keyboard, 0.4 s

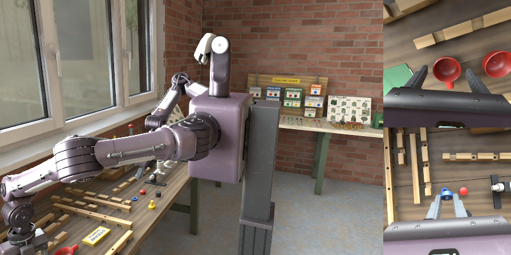R -235 564 1160, -39 91 14, 33 0 94, 24. L -479 649 661, 0 100 0, 69 0 73, 82. Base. Camera 692, 1 27 96, 100 -2 0

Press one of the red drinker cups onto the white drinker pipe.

R> x24 L> f16 x40
